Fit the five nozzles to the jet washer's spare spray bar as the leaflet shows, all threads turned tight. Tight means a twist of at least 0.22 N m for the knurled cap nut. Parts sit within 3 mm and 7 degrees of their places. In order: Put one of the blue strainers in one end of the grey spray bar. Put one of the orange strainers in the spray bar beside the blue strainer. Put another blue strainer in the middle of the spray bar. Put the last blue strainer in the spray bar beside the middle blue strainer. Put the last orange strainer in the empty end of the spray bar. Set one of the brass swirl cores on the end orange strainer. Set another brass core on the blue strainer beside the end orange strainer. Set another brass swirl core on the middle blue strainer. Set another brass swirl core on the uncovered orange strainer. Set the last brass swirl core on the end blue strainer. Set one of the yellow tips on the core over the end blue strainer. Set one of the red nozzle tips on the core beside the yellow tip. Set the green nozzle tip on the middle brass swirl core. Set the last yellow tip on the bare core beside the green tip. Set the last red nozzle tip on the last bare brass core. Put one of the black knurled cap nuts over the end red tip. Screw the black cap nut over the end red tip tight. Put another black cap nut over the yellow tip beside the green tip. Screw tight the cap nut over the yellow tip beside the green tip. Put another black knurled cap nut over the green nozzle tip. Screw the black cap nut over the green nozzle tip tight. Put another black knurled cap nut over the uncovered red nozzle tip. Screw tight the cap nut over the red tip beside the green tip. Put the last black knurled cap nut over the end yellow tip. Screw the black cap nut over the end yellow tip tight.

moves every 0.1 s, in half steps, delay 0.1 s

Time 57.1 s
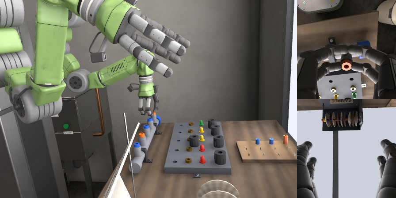C515 R511508357580557483521500598126t518426647i518574647m482574647r482426647e425533400 L493587511500600500537500593000t518509630i518496630m482485630r482516630e419542520

L498500501
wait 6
Lt500499500
Lt500503501i500496500m500499500r500501500
Lt500512501i500484501m500492500r500507500
Lt500517501i500480500m500489500r500511500
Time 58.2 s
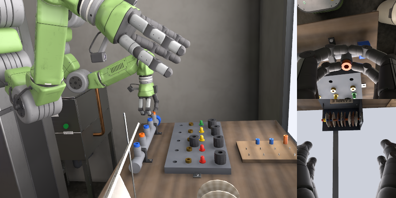C515 R511508357580557483521500598126t518426647i518574647m482574647r482426647e425533400 L493587510500600500537500593007t518514631i518491630m482482630r482518630e419542520

Lt500515501i500481500m500490500
Lt500508501
L498496501
L498492501
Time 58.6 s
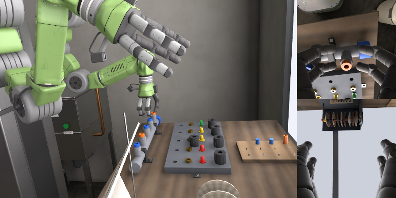C515 R511508357580557483521500598126t518426647i518574647m482574647r482426647e425533400 L493587510500600500537500593039t518528632i518473630m482473630r482527630e419542520

L498484501t500500498
L503478501
L518478497t500500499
L540486493
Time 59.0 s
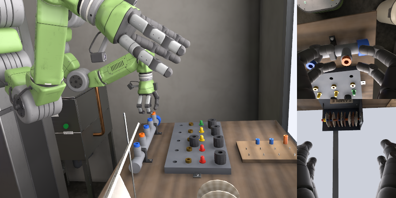C515 R511508357580557483521500598126t518426647i518574647m482574647r482426647e425533400 L495583510500600500537500593040t518528630i518472630m482473630r482528630e421540519

L564494488
L580500486
L594504483
L602506481
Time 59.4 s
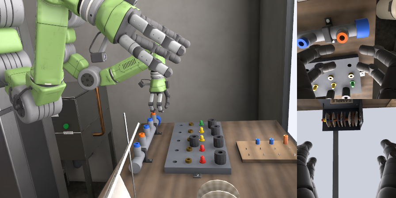C515 R511508357580557483521500598126t518426647i518574647m482574647r482426647e425533400 L511583507499600500537500593040t518528630i518472630m482473630r482528630e438540517

L597512484
L586518484
L566524487
L546526491
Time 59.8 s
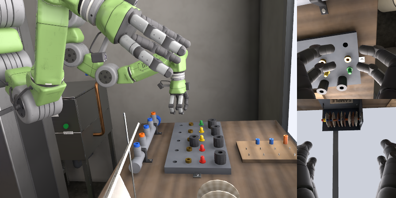C515 R511508357580557483521500598126t518426647i518574647m482574647r482426647e425533400 L530587503499600500537500593040t518528630i518472630m482473630r482528630e455538514

L525524497
L510518498
L501510502
hold
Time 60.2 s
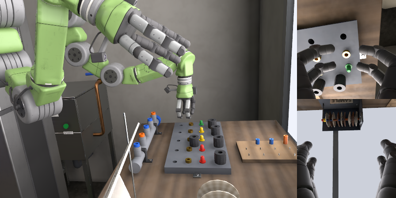C515 R511508357580557483521500598126t518426647i518574647m482574647r482426647e425533400 L534591503500600500537500593040t518528630i518472630m482473630r482528630e458538514

hold
hold
Re507506495 L498512501t500495500i500505500m500504500r500496500e502514499
L498526501500498500500
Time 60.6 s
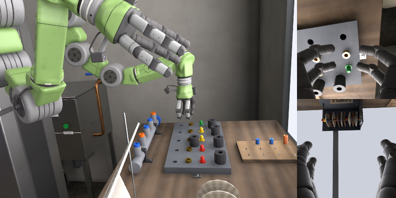C515 R511508357580557483521500598126t518426647i518574647m482574647r482426647e426533400 L533592503500600500537500593038t518527630i518473630m482473630r482527630e458539514

L498532501t500496500i500505500m500504500r500496500
L498530501t500497500i500505500m500504500r500496500
L496528501i500505500m500504500r500496500
L496520501t500498500i500505500m500504500r500496500
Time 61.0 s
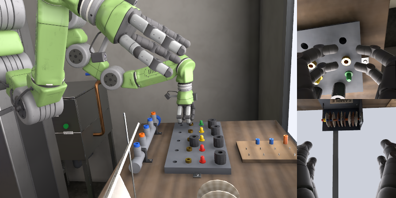C515 R511508357580557483521500598126t518426647i518574647m482574647r482426647e426533400 L533599503500600500536500593026t518522630i518480630m482478630r482522630e457542514

L498512501t500497500i500505500m500504500r500496500
L498508501t500497500i500505500m500504500r500496500
Lt500496500i500505500m500504500r500496500
Lt500496500i500505500m500504500r500496500
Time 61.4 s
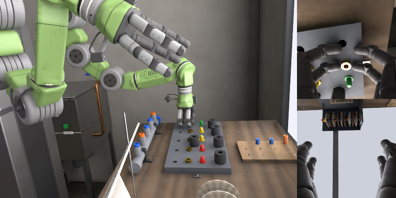C515 R511508357580557483521500598126t518426647i518574647m482574647r482426647e426533400 L533601503500600500536500593017t518518630i518486630m482483630r482517630e457542514

Lt500496500i500505500m500504500r500496500
Lt500496500i500505500m500499500r500501500
Lt500496500i500505500
Lt500496500i500505500
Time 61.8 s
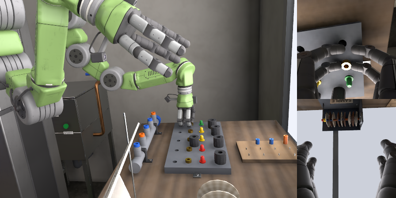C515 R511508357580557483521500598126t518426647i518574647m482574647r482426647e426533400 L533601503500600500536500593007t518514630i518491630m482483630r482517630e457542514

Lt500496500i500505500
Lt500497500
Lt500497500
Lt500497500
Lt500497500
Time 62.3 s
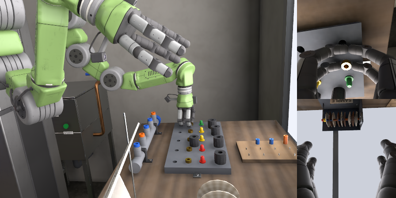C515 R511508357580557483521500598126t518426647i518574647m482574647r482426647e426533400 L533601503500600500536500593000t518509630i518495630m482483630r482517630e457542514

Lt500497500
Lt500496500
Lt500498500i500501500
Lt500499499i500504498m500503499r500497499
Li500501499m500502500r500498500
Lt500497500i500501500m500504501r500496501
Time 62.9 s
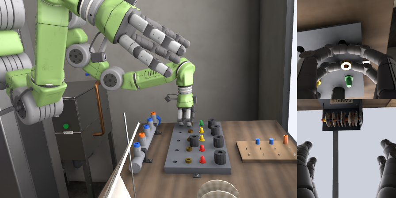C515 R511508357580557483521500598126t518426647i518574647m482574647r482426647e426533400 L533601503500600500536500593000t518507631i518495631m482483630r482517630e457542514

L498498501t500499499i500503498m500502499r500498499
L498496501t500497498i500506497m500505498r500495498
L498492501t500496496i500510494m500507495r500493495
L501484502i500509495m500507496r500493496
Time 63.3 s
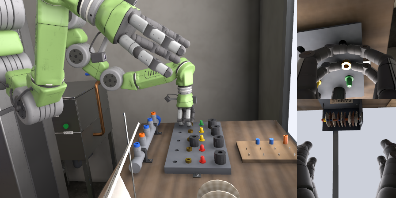C515 R511508357580557483521500598126t518426647i518574647m482574647r482426647e426533400 L533601503500600500536500593000t518507631i518495630m482484630r482516630e457542514

L501478502
L498470501
L496464501
L488456503
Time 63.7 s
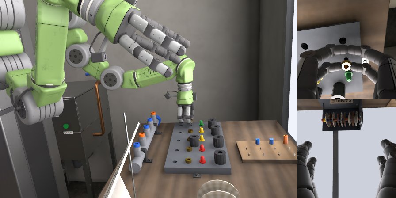C515 R511508357580557483521500598126t518426647i518574647m482574647r482426647e426533400 L533596503500600500536500593000t518507630i518496630m482485629r482515629e457541514

L474450506t500497498i500505497m500504498r500496498
L446450510t500500499i500502499m500501500r500499500
L422454515i500501499
L400464520
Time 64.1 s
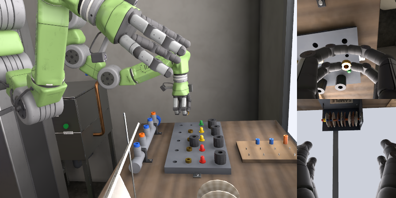C515 R511509357580557483521500598126t518426647i518574647m482574647r482426647e426533400 L526586504500600500536500593000t518509630i518496630m482484630r482516630e448540516

L392474521m500502499
L397486521r500498499
L407494519
L425500517
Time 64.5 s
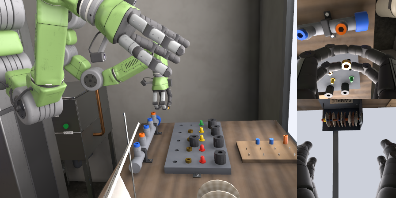C515 R511508357580557483521500598126t518426647i518574647m482574647r482426647e426533400 L507581508501600500536500593000t518509630i518496630m482484630r482516630e433541518

L442504512
L462506508
L478506504
L490504502i500502499
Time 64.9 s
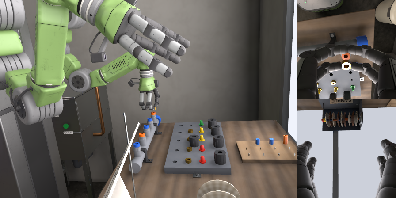C515 R511508357580557483521500598126t518426647i518574647m482574647r482426647e426533400 L494581510500600500536500593000t518509630i518496630m482484630r482516630e420541520

hold
hold
hold
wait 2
L499502503
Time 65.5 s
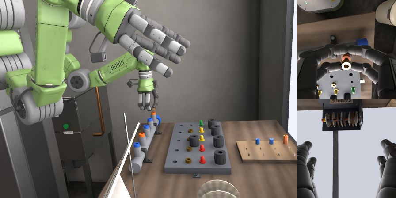C515 R511508357580557483521500598126t518426647i518574647m482574647r482426647e426533400 L493582510500600500536500593000t518509630i518496630m482484630r482516630e420541520

L499506503
L498506501
L498506501
L499506503
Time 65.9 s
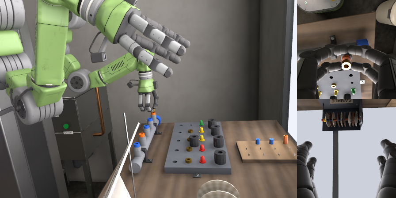C515 R511508357580557483521500598126t518426647i518574647m482574647r482426647e426533400 L493583510500600500536500593000t518509630i518496630m482484630r482516630e420542520

L499508503
L498506501t500498500
L498506501
hold
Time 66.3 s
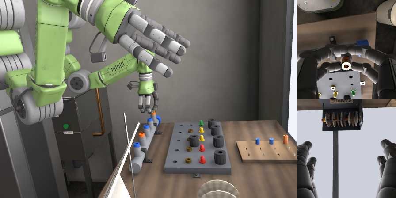C515 R511508357580557483521500598126t518426647i518574647m482574647r482426647e426533400 L493585511500600500536500593000t518508630i518495630m482484630r482516630e420543520

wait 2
Lt500501499i500500499m500501499r500499499
Lt500508500i500490500m500496500r500504500
Lt500516502i500480501m500490501r500510501
Lt500517501i500479501m500489501r500511501
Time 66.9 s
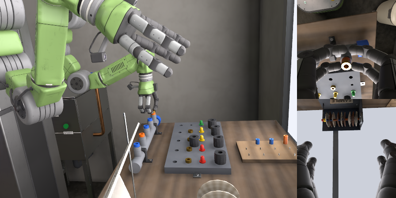C515 R511508357580557483521500598126t518426647i518574647m482574647r482426647e426533400 L493585511500600500536500593014t518517631i518487630m482480630r482520630e420543520

hold
hold
L498496501
L498492501
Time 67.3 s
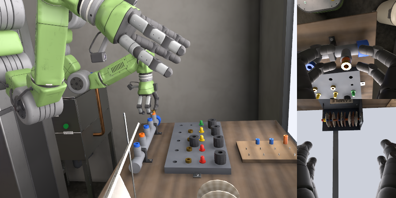C515 R511508357580557483521500598126t518426647i518574647m482574647r482426647e426533400 L493585511500600500536500593039t518528631i518473631m482473631r482527631e420543520

L498484501
L501478497
L518480486
L537488473
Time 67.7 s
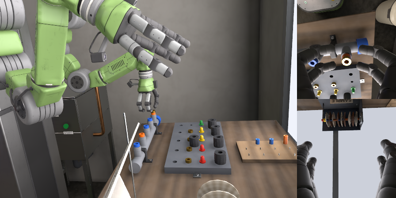C515 R511508357580557483521500598126t518426647i518574647m482574647r482426647e426533400 L495581509500600500536500593040t518528631i518472631m482472631r482528631e422541519

L557494458
L573500446
L587506436
L593510431
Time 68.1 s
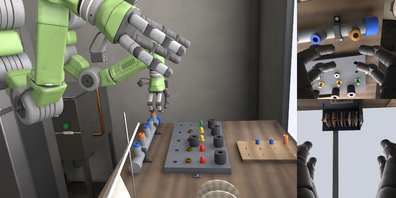C515 R511508358580557483521500598126t518426647i518574647m482574647r482426647e426533400 L510581498499600500536500593040t518528631i518472631m482472631r482528631e439541515

L588518433
L578524442
L558530456
L540532469
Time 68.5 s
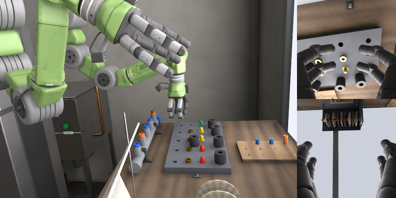C515 R511509357580557483521500598126t518426647i518574647m482574647r482426647e426533400 L527586486499600501536500593040t518528631i518472631m482472631r482528631e455540508

L520530486
L509522494
L500512500
hold
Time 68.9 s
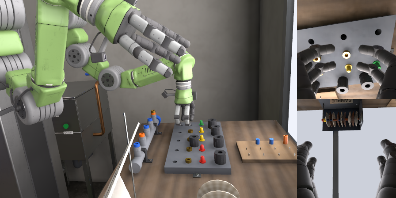C515 R511508357580557483521500598126t518426647i518574647m482574647r482426647e426533400 L530591483500600500536500593040t518528631i518472631m482472631r482528631e458541507

hold
L498512501t500493500i500505500m500505500r500495500
L496526501499502498500
L497532503i500505500m500505500r500495500
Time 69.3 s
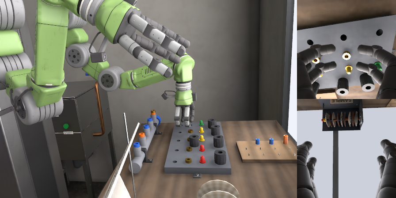C515 R511508357580557483521500598126t518426647i518574647m482574647r482426647e426533400 L529594483500600500536500593031t518523631i518476631m482476631r482524631e457542508

L497532503i500505500m500505500r500495500
L499528503i500505500m500505500r500495500
L498522501t500499500i500505500m500505500r500495500
L498512501t500497500i500505500m500505500r500495500
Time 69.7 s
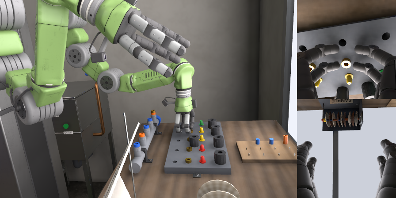C515 R511508357580557483521500598126t518426647i518574647m482574647r482426647e426533400 L529600484500600500537500593023t518521631i518481631m482481631r482519631e456543508

L498506501t500496500i500505500m500505500r500495500
Lt500496500i500505500m500505500r500495500
Lt500496500i500505500m500500499r500500499
Lt500496500i500505500
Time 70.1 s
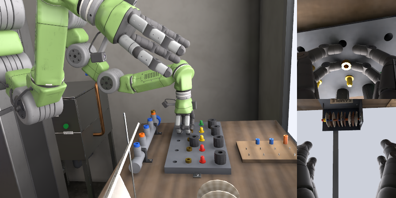C515 R511508357580557483521500598126t518426647i518574647m482574647r482426647e426533400 L529601483501600500537500593013t518516631i518487631m482484631r482516631e456543508

Lt500496500i500505500
Lt500496500i500505500
Lt500497500i500505500
Lt500497500i500504500
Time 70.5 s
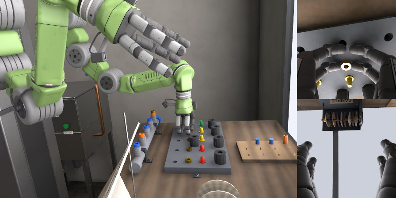C515 R511508357580557483521500598126t518426647i518574647m482574647r482426647e426533400 L529601483500600500537500593002t518511630i518493630m482483630r482517630e456543508

Lt500497500
Lt500497500
Lt500497500
Lt500497500
Lt500496500
Lt500501499i500502499m500501499r500499499
Lt500499498i500505497m500505498r500495498
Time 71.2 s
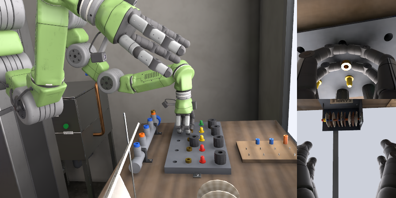C515 R511508357580557483521500598126t518426647i518574647m482574647r482426647e426533400 L529601484500600500537500593000t518507631i518494631m482483630r482517630e456543508

Lt500497497i500508495m500508497r500492497
Li500508495
Lm500507497r500493497
L499498503t500496498i500507496
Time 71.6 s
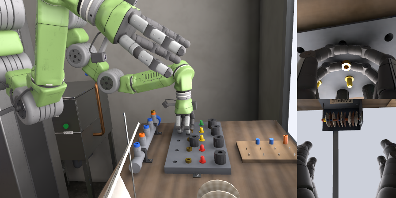C515 R511508357580557483521500598126t518426647i518574647m482574647r482426647e426533400 L529601483500600500537500593000t518508630i518496629m482485630r482515630e456543508

L499494503
L498490501
L498484501
L498478501
